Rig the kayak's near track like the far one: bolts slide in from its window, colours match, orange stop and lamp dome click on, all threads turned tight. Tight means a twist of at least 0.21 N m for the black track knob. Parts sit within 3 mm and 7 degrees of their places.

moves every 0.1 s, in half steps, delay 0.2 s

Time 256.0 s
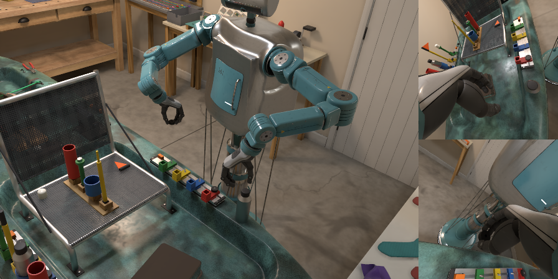C534 R475729618501600500592499540021t515527624i524563625m506563625e450680674 L543707495531595497595469490040t515481624i524426625m506426626e616646519

B506500579
B506500578
B506501577
B505501576
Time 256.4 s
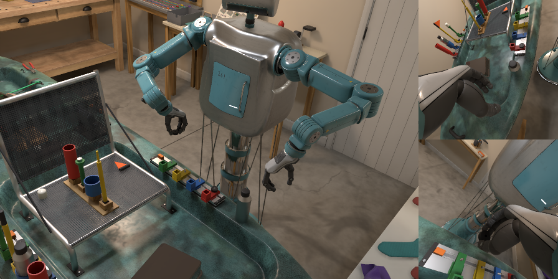C534 R481729598501600500580499560021t515527624i524563625m506563625e443680647 L577707495531595504594469513040t515481624i524426625m506426626e642646535

B505500573
B505500569
B505500563
B505500557
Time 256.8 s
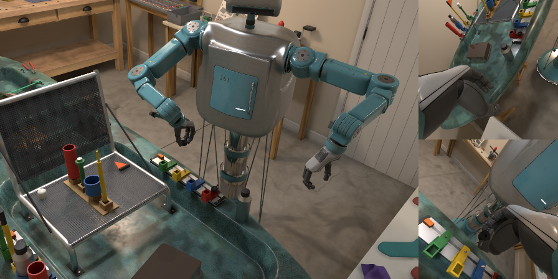C534 R491729580501600500563499578021t515527624i524563625m506563625e443680618 L609707502529595511589469535040t515481624i524426625m506426626e662646557

B504500551
B503500544
B502500536
B502500528
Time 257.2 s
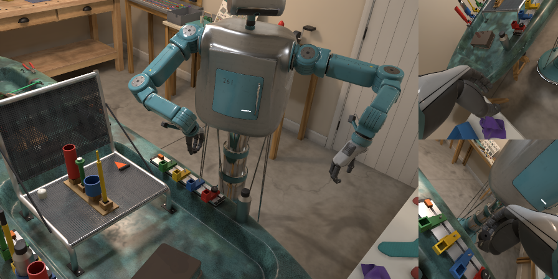C534 R502729568501600500548499588021t515527624i524563625m506563625e448680597 L632707513526595516581469550040t515481624i524426625m506426626e674646577

B502500519
B501500509
hold
hold
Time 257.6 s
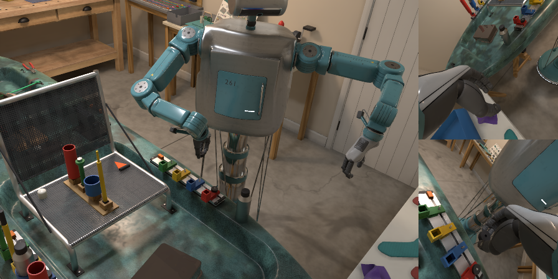C534 R508729563501600500540500592021t515527624i524563625m506563625e451680587 L642707520525595519576469557040t515481624i524426625m506426626e679646587

E498501
E481504
E452510
E419516
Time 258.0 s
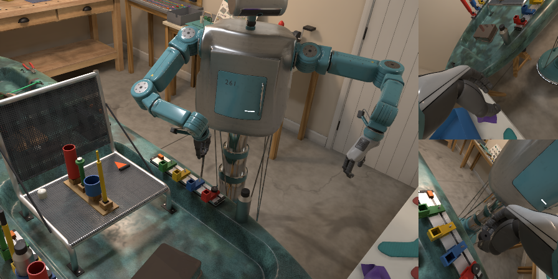C534 R508729563501600500540500592021t515527624i524563625m506563625e451680587 L642707520525595519576469558040t515481624i524426625m506426626e679646588

E397520
E391521
E404519
E435513
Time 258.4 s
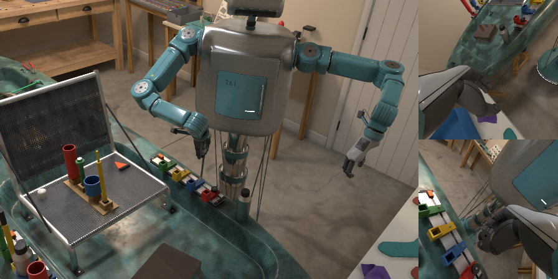C534 R508729563501600500540500592021t515527624i524563625m506563625e451680587 L642707520525595519576469558040t515481624i524426625m506426626e679646588

hold
hold
hold
hold
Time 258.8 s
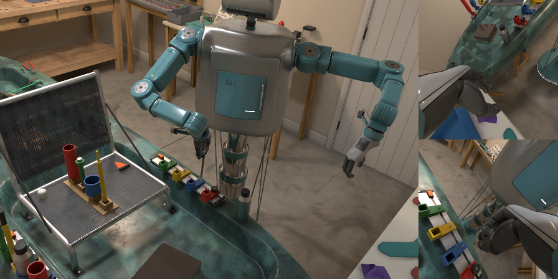C534 R508729563501600500540500592021t515527624i524563625m506563625e451680587 L642707520525595519576469558040t515481624i524426625m506426626e679646588

hold
hold
R500514500
R500532500
R501556502
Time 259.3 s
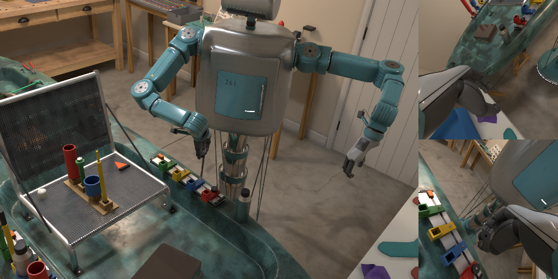C534 R508729563501600500540500592021t515527624i524563625m506563625e451680587 L642707520525595519576469558040t515481624i524426625m506426626e679646588

R501574502
R499582503499500503500
R498578501t502508499i499496499
R500560500t502509498i499495499m500495498
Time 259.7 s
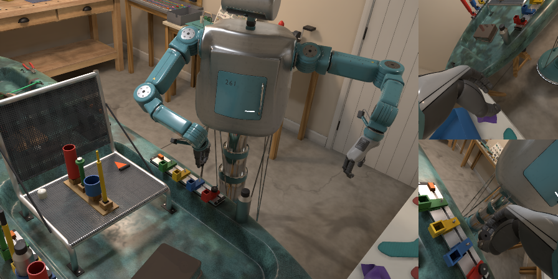C534 R508742563501600500540499592021t515527624i524563625m506563625e453684588 L642707520525595519576469558040t515481624i524426625m506426626e679646588

R500540500t502510498
R500522500t501509498i499496499m500496499
Rt500507498i499497499m500497499
hold
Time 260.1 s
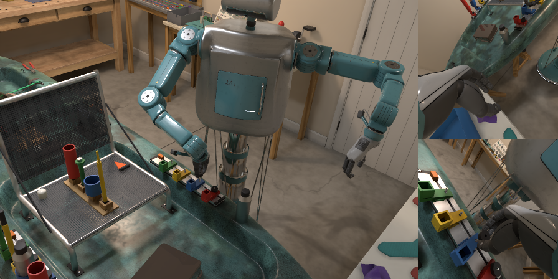C534 R508754563500600500540500592021t516527624i523563625m506563625e457689589 L642707520525595519576469558040t515481624i524426625m506426626e679646588

hold
Rt500507499
hold
hold
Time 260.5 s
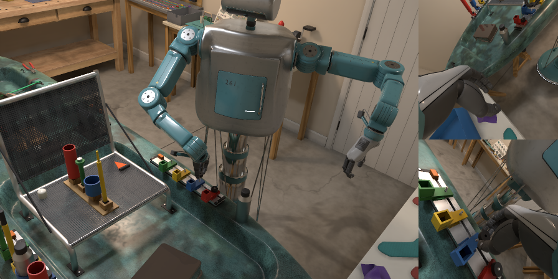C534 R508754563500600500539500592022t516527624i523563625m506563625e457689590 L642707520525595519576469558040t515481624i524426625m506426626e679646588

hold
hold
R501506502
R501514502501500502500
R500518500
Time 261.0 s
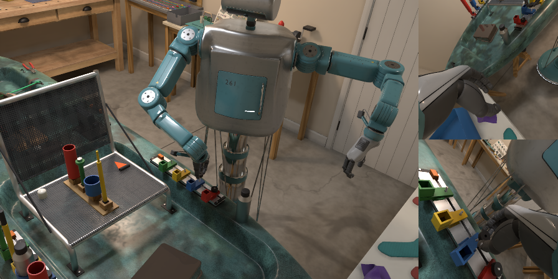C534 R508754563500600500540500592022t516527624i523563625m506563625e457689590 L642707520525595519576469558040t515481624i524426625m506426626e679646588

R500518500
hold
hold
R500500500
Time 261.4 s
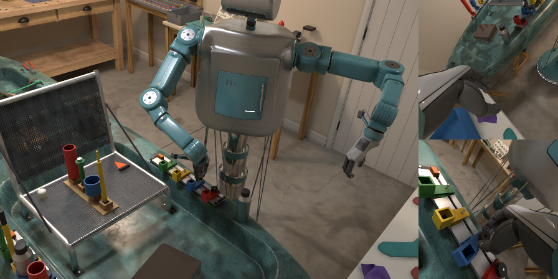C534 R508758563499600500539500592022t516527624i523563625m506563625e459690590 L642707520525595519576469558040t515481624i524426625m506426626e679646588

hold
R500502500
R500510500
R500516500
R500512500
hold
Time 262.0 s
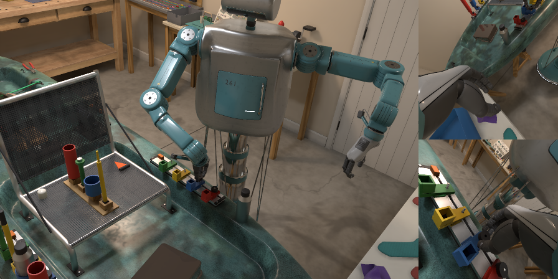C534 R508759563499600500539500592022t516527624i523563625m506563625e460691590 L642707520525595519576469558040t515481624i524426625m506426626e679646588

hold
R500500500499504498500t499508498
R501500497499514498500t499509498i500496499m500496499
R501500497499552498500
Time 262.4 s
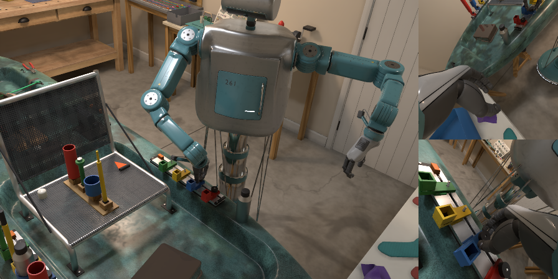C534 R508760563499600500540500591022t515527624i523563625m506563625e459691590 L642707520525595519576469558040t515481624i524426625m506426626e679646588

R500500500499590498500t501509498e445510553
R498502501500606500500t502510498m500495498
R498502501500610500500t503511498i499496499m500494498
R500502500500612500500t503512497i499495499
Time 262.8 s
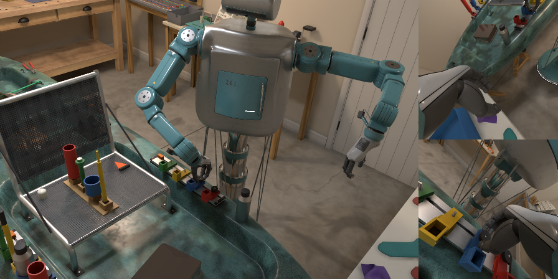C534 R508760563499600500582500557021t513527624i524563625m506564625e450693600 L642707520525595519576469558040t515481624i524426625m506426626e679645588

R498502501499610498500t503513497m500493498
R498500501499608498500m500493497
R498500501500606500500t503512497
R500500500500606500500i499494498
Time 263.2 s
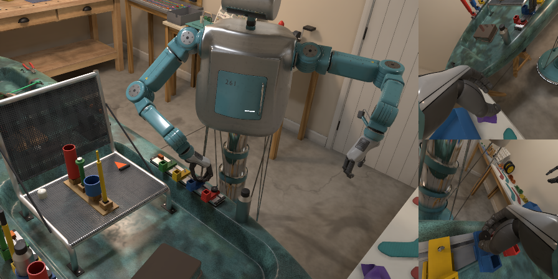C534 R508760563499600500599501489021t514528624i523563625m507564625e442695614 L642707520525595519576469558040t515481624i524426625m506426626e679645588

R502500499499606498500t503510498i499495499m499494498
R502500499498608501500t501504499i500498499m500498499
R499500498498604501500t499500500i500501500m500501500
R499500498498540501500t500499500i500502500
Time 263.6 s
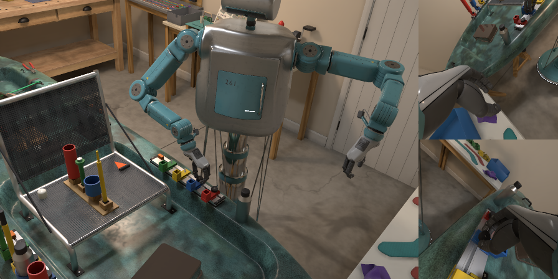C534 R508760563500600501555501416021t514527624i523563625m506564625e446704635 L642707520525595519576469558040t515481624i524426625m506426626e679645588

R502502499498452501500t500499500i500502500m500502500
R500502500498402501500t501498500i500503500m500502500e425442424
R496502500500392500500t500497500i500504500m500504500
R498500501500392500500i500503500
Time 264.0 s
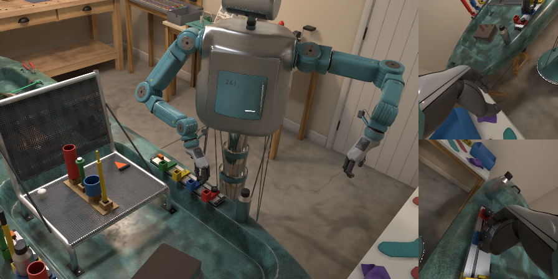C534 R508760563500600500559500419025t514525624i524565625m507566625e447705637 L643707520525595519576469558040t515481624i524426625m506426626e679645588

R500498500500392500500t501500500i500503500e494462411
R500498500502392499500
R502500499502390499500i500501500
R502500499500388500500
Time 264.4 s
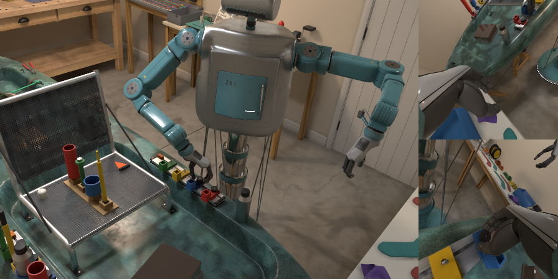C534 R508761563499600500599501485031t514523624i524569625m507569625e439694618 L642707520525595519576469558040t515481624i524426625m506426626e679646588

R503498501500386500500
R501498502502388499500
R500500500503388501500t500502500i500499500m500499500
R500500500501388502500t500505500i500495500m500495500
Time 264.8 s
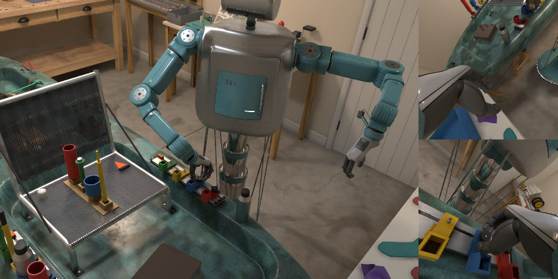C534 R508760563500600499572500569030t515524624i524569625m507569625e452691596 L642707520525595519576469558040t515481624i524426625m506426626e679646588

R500498500501392502500t500505500
R502498499501454502500t500502500i500495500m500495500
R503500501501540502500t500500499i500495500m500499500e478502514
R499502503500594500500t500502499i500499500m500499499
